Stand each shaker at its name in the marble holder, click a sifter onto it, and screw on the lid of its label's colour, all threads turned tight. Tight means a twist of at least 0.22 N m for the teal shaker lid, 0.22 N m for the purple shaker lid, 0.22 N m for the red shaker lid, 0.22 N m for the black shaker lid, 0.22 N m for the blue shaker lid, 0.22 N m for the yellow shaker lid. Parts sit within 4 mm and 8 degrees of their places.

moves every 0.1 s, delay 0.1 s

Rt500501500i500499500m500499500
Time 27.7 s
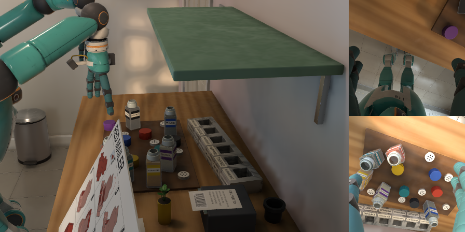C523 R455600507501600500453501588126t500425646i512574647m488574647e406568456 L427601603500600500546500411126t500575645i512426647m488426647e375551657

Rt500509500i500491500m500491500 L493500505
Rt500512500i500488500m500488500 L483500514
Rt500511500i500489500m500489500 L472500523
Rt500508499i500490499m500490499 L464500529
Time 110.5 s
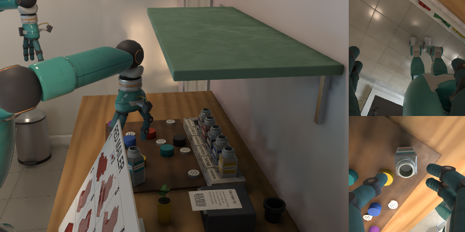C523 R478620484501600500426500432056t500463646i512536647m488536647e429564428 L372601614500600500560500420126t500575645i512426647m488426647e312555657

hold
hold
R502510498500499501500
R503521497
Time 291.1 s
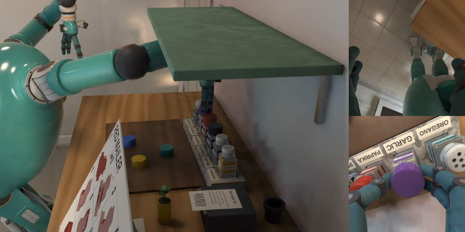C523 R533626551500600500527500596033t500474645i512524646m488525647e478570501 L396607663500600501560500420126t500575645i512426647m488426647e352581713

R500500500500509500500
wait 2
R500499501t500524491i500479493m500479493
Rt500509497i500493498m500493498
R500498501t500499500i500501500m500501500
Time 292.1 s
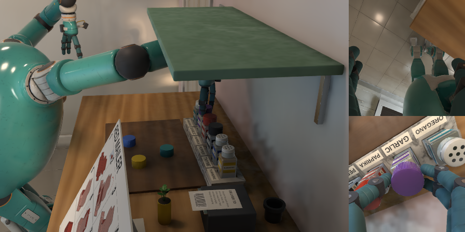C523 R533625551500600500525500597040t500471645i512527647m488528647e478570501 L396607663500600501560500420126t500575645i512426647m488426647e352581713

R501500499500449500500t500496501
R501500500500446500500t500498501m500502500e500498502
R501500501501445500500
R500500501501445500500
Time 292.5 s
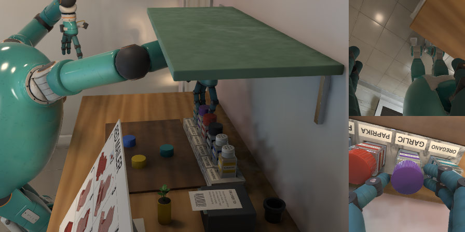C523 R533625551500600500451500587048t500467646i512532647m488532647e478570501 L396607663500600501560500420126t500575645i512426647m488426647e352581713

R500501500501446500500
R501500500501446499500
R501500500501445499500e500498501
R500500501500445500500
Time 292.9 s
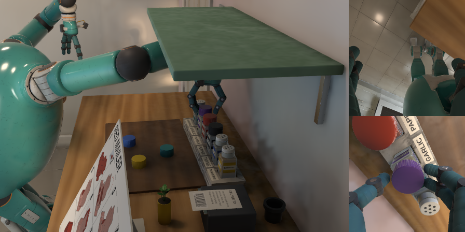C523 R533625551500600500403500524048t500467646i512532647m488532647e478571501 L396607663500600501560500420126t500575645i512426647m488426647e352581713

R499499501500445500500
R499500500500445500500
R500501500501446500500
R500500501501446500500
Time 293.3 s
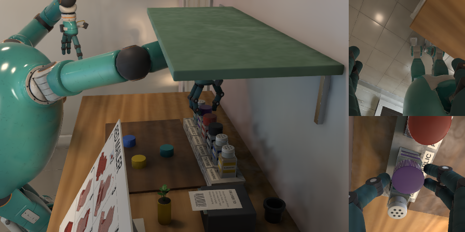C523 R533625551500600499417499445048t500467646i512532647m488532647e478571502 L396607663500600501560500420126t500575645i512426647m488426647e352582713

R500500500501446500500
R499500500501445500500e499499499
R499500500501445499500
R499500501501445499500
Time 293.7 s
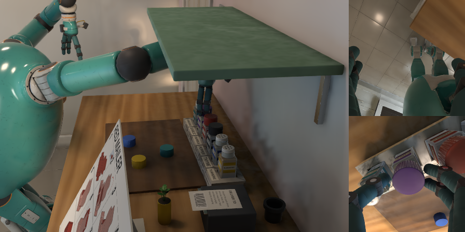C523 R533625552500600500483500401048t500467646i512532647m488532647e478572502 L396607663500600501560500420126t500575645i512426647m488426647e352581713

R499501500500445500500
R500500500500446500500
R500500499501445500500e499497500
R499500499501445500500
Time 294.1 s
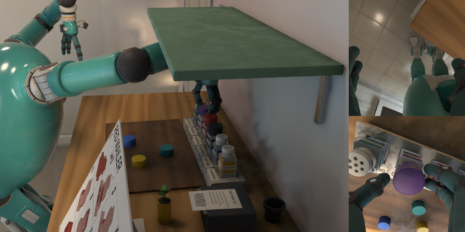C523 R533625552500600500561500421048t500467646i512532647m488532647e479572501 L396607663500600501560500420126t500575645i512426647m488426647e352581713

R499499500501446500500
R500500500500446500500
R501500499500447500500
R500500499501457500500
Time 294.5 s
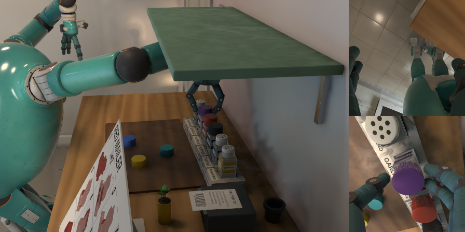C523 R533625551500600500599500490048t500467646i512532647m488532647e478572501 L396607663500600501560500420126t500575645i512426647m488426647e352581713

R500500499501470500500
R500500500500485500500
hold
hold
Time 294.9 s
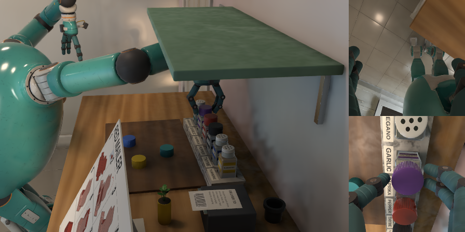C523 R533625551500600500596500527048t500467646i512532647m488532647e478573501 L396607663500600501560500420126t500575645i512426647m488426647e352581713

R500500500500500500500
hold
Rt500505500i500496500m500495500
R500501500i500495500
Rt500505500i500495500m500495500
Rt500506500i500495500m500495500
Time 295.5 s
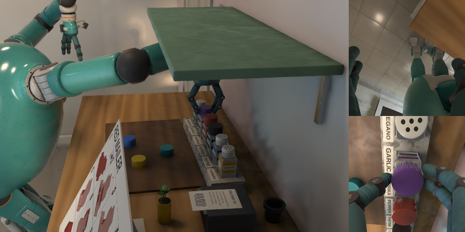C523 R533625551500600500596500527040t500471646i512528647m488528647e478573501 L396607663500600501560500420126t500575645i512426647m488426647e352581713

Rt500501500i500495500m500495500
Ri500498500m500499500
R500500500500503500500t500514496i500491497m500490497
R500500500500517500500t500527490i500482494m500481494
R500500501500532500500t500536483i500475490m500474490
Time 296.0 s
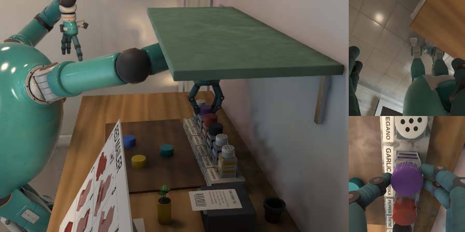C523 R533625551500600500597500525036t500472646i512525647m488526647e478573501 L396607663500600501560500420126t500575645i512426647m488426647e352581713

R500500501500544500500t500534484m500474490e500498501
R500500501499551500500i500474490m500472489
R500500501499554500500
R500500501500555500500
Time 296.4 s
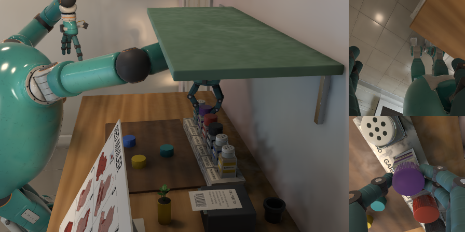C523 R533625551500600500594500465033t500475645i512525646m488526647e478572501 L396607663500600501560500420126t500575645i512426647m488426647e352582713

R500500500500555500500e500497501
R500500500500554500500
R500499501500554500500
R500500501500555501500
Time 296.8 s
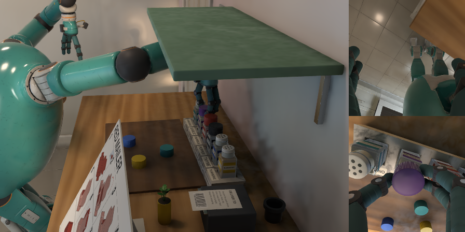C523 R533625551501600500539500408033t500475645i512525646m488526647e478572501 L396606663500600501560500420126t500575645i512426647m488426647e352581713

R501500501500555501500
R501500501499554500500e500497502
R500500500499554500500
R500499500500555500500
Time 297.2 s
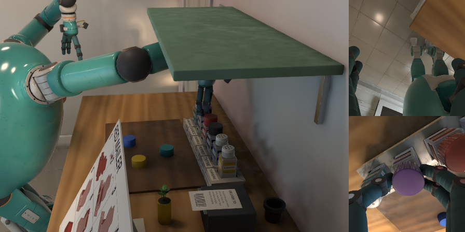C523 R533625551500600499459499409033t500475645i512525646m488526647e478571502 L396607663500600501560500420126t500575645i512426647m488426647e352581713

R501500499500555500500
R501500499500555500500
R500500500500555500500e499498500
R500500500500555500500
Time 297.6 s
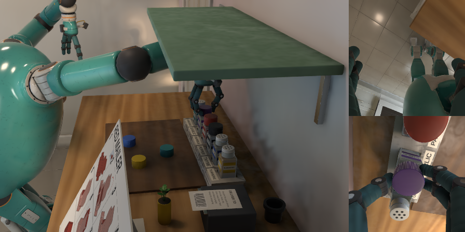C523 R533625551500600499409500458033t500475645i512525646m488526647e478571502 L396607663500600501560500420126t500575645i512426647m488426647e352581713

R500500500499554500500
R500500499499555500500
R499500499500555500500
R499500500500555500500e498497499
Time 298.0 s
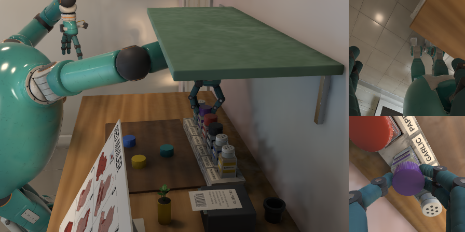C523 R533625551500600499412500547033t500475645i512525646m488526647e478571502 L396607663500600501560500420126t500575645i512426647m488426647e352581713

R499500500500555501500
R500500501500552501500
R500500500500541500500
R499500501500529500500
